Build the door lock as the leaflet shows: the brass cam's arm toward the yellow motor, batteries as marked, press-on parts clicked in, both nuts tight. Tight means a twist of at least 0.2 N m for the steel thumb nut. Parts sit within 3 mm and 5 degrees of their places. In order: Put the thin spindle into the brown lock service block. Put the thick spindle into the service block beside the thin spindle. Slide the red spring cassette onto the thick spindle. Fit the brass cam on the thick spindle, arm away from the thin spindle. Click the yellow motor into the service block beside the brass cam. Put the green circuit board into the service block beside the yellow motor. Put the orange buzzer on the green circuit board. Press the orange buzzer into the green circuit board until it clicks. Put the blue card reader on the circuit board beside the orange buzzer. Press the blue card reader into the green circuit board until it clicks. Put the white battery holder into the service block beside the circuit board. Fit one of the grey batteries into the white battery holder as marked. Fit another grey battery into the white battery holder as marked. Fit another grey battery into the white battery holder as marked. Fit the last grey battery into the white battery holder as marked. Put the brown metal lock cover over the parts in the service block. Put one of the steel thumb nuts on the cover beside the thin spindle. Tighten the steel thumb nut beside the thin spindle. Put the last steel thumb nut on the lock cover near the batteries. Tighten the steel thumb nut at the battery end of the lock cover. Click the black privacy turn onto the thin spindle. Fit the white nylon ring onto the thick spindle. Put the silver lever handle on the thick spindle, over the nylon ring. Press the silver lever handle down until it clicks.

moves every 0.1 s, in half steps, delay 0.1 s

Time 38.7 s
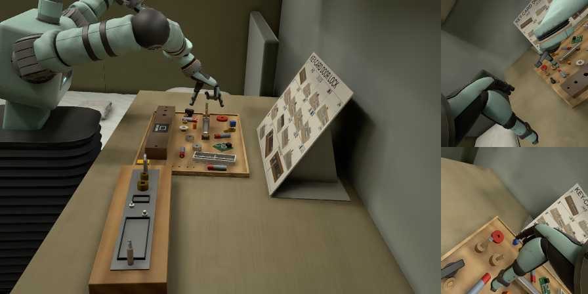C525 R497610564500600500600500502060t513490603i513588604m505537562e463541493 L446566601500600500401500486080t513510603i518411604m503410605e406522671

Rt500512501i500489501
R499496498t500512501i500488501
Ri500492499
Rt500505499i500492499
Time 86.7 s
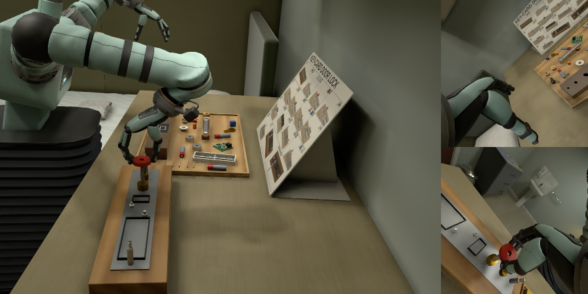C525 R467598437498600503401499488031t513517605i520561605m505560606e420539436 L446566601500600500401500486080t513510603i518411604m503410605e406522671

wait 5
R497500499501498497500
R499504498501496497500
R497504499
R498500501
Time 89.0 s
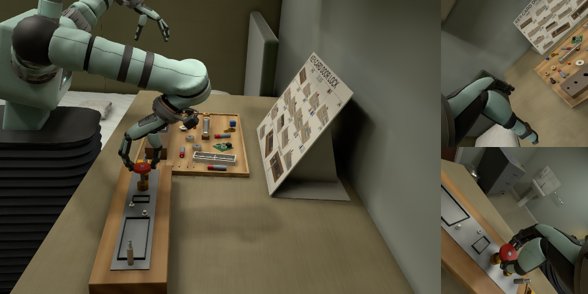C525 R467603436499600503401500486031t513517605i520561605m505560606e421540436 L446566601500600500401500486080t513510603i518411604m503410605e406522671

R496522502500502500500
R498520501
R498516501
R496512502
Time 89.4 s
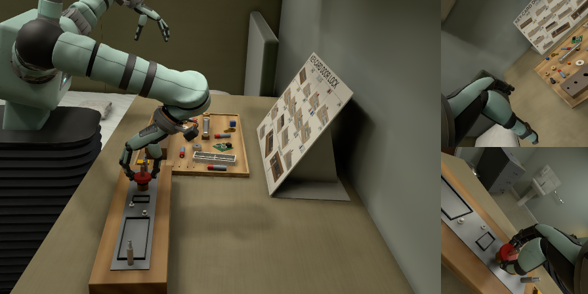C525 R467609436499600503401499487031t513517605i520561605m505560606e422542436 L446566601500600500401500486080t513510603i518411604m503410605e406522671

R496506502
R498500501
hold
hold
R498498501
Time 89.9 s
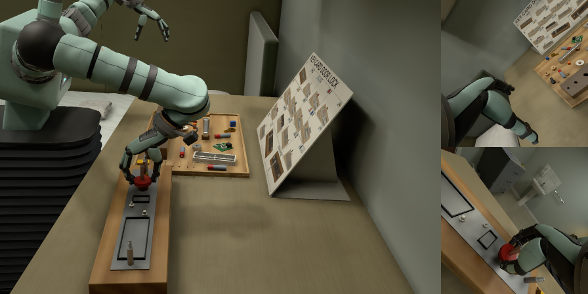C525 R467610436499600503401500487032t513517605i520561605m505561606e423542436 L446566601500600500401500486080t513510603i518411604m503410605e406522671

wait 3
Rt501509498i499496499m500496499
Rt500499500i500499500m500499500
Ri500501500m500501500
Rt500499500i500502500m500502500
Rt500499500i500503500m500503500
Rt500498500i500503500m500503500
Rt500495500i500505500m500506500
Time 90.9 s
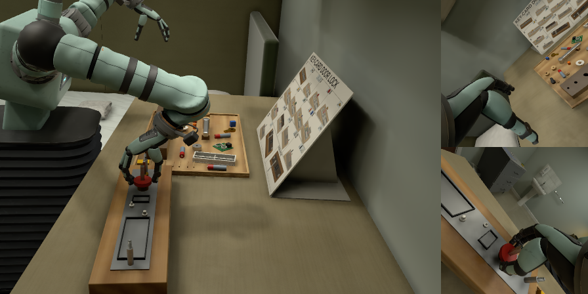C525 R467610436499600503401500487037t513514605i520564605m505563606e423542436 L446566601500600500401500486080t513510603i518411604m503410605e406522671

Ri500503500
Rt500497500i500502500m500503499
hold
R496490502
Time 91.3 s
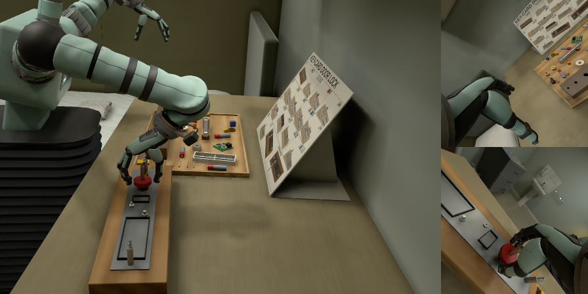C525 R467610436499600503401500487045t513510605i520568605m505568605e423542436 L446566601500600500401500486080t513510603i518411604m503410605e406522671

R496480502
R498476501
R498480501
R496486502
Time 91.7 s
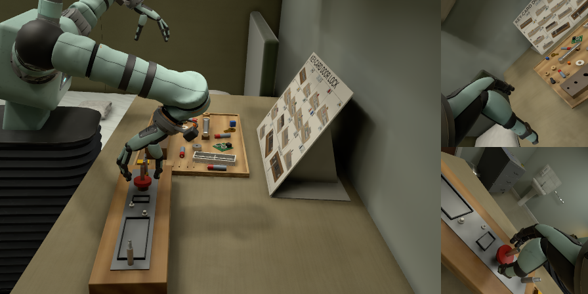C525 R467607436499600503401500487045t513510605i520568605m505568605e422541436 L446566601500600500401500486080t513510603i518411604m503410605e406522671

R496490502
hold
hold
hold
